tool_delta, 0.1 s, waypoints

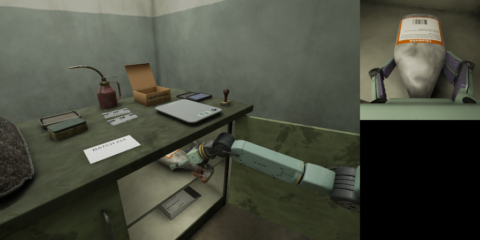R -18 482 674, -66 59 46, 58 1 82, 101. Camera 824, -1 39 92, 100 4 0

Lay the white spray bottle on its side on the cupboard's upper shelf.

R534505543504502497491
